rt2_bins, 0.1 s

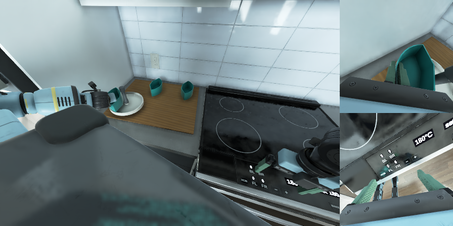R 380 -206 1015, 0 0 -100, 0 -100 0, 110. L 353 657 1006, 43 69 -58, 85 -52 1, 8. Base. Head 32 45. Camera 92 43 1438, 60 37 -71, 53 -85 0

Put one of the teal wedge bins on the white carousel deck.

0 128 128 128 128 128 128 0 127 129 126 128 128 128 255 128 128 128 128 128
